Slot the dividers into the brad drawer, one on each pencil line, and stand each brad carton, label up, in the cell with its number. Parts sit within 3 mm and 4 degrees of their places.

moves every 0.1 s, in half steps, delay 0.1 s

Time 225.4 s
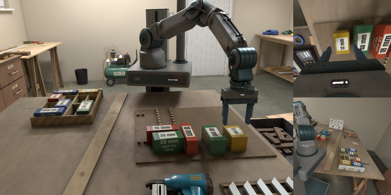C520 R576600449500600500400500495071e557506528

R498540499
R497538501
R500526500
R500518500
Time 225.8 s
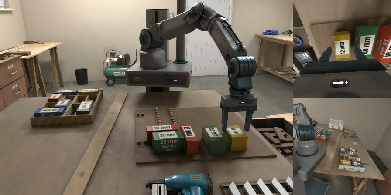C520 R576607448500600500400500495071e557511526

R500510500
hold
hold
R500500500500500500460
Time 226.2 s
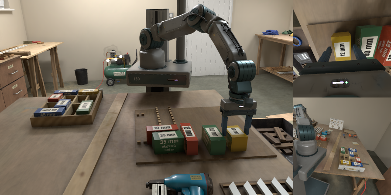C520 R576610448500600500400500495071e558512525

R500500500500500500460
R500500500500500500460
R500500500500500500490
R500498500500500500490
R500486500501500498490
R500466500
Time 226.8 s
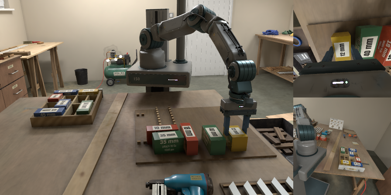C520 R576610448499600500400499495054e558512525

R498436499500500500500e499466515
R494414504e500452522
R468414520
R437430539
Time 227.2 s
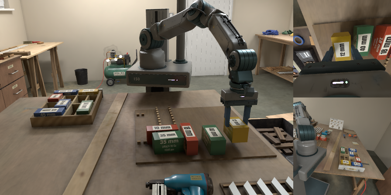C520 R576598448500600500400500495054e557506528

R416456551
R408478558
R404492561
R403496560e466442528
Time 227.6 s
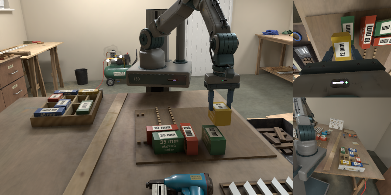C520 R560588458500600500400500495054e552488535

R403498560e466448524
R403500560e463452522
R403498560
R403498560
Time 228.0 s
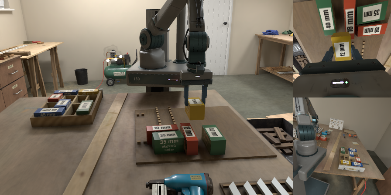C520 R540588471500600500400500495054e544476541

R403498558
R403498558
R403498560
R403498560
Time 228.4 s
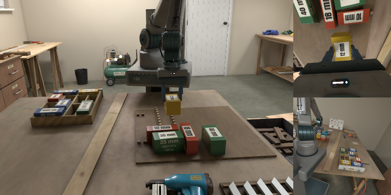C520 R520588483500600500400500495054e533467544

R403500560e453476515
R403500558e454480513
R404498561e449480513
R403498560e446480512
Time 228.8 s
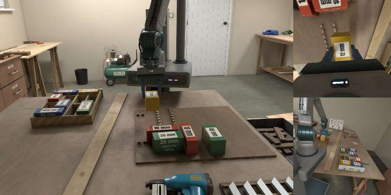C520 R499588495500600500400500495054e523462547

R403498560e446484512
R403500558
R405498559
R403498560
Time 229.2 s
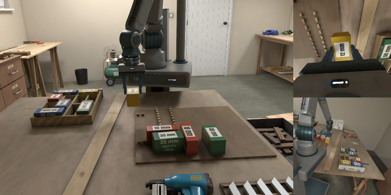C520 R479588508500600500400500495054e511459550

R403498560
R403500560
R403500558
R403500558e446504507
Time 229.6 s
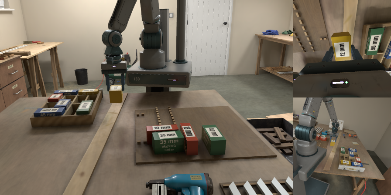C520 R459588521500600500400500495054e498457552

R403498558e446506507
R403498558e443506508
R404500561e440508509
R404500561e440512509
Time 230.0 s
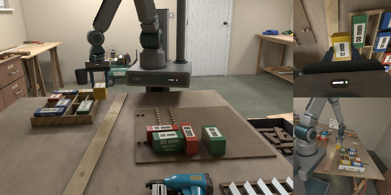C520 R438588533500600500400500495054e486458554

R403498558e439514511
R403498558e439518511
R403500560e438520513
R403502560e436524514
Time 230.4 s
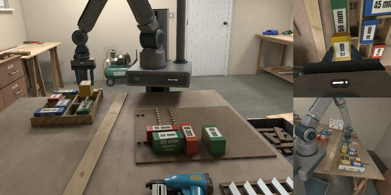C520 R418588545500600500400500495054e473461556

R403504560e435526515
R408508558e434530513
R421518549499500502500e439532511
R438526537e447532508
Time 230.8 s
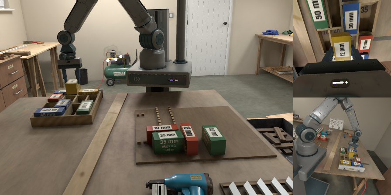C520 R398589558500600500400500495054e459467559

R465524521
R487516509
R498508499
hold
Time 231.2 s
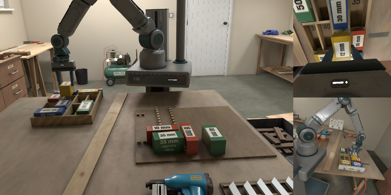C520 R389594563499600500400499495054e451472560

hold
R501498503
hold
hold
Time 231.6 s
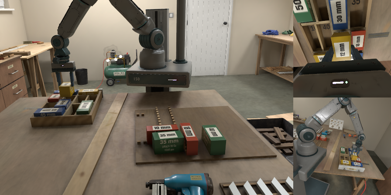C520 R389594563499600500400499495054e451472560

hold
R502502505
R502508510501500498500
R502514510
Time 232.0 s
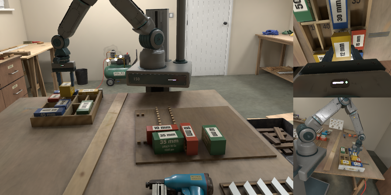C520 R389595564499600500400499495054e451472560

R501520503
R500528500
R500534500
R502542501
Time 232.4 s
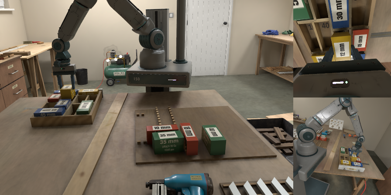C520 R389600565500600500400500495054e448474560

R503546499
R503540499
R500530500
R500516500
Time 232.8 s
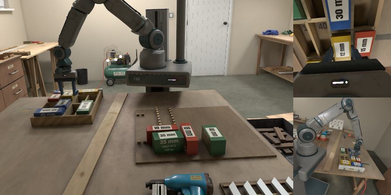C520 R390608565500600500400500495054e443479559

R500508500
hold
hold
hold
R500498500500500500510
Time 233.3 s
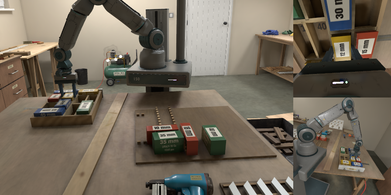C520 R390610565500600500400500495054e442481559

R500498500500500500504
R500500500
hold
R500486500
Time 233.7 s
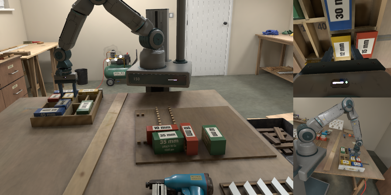C520 R390610565500600500400500495058e442481559

R500460500
R516446490e538466494
R543454470e554462484
R570470451e561462478
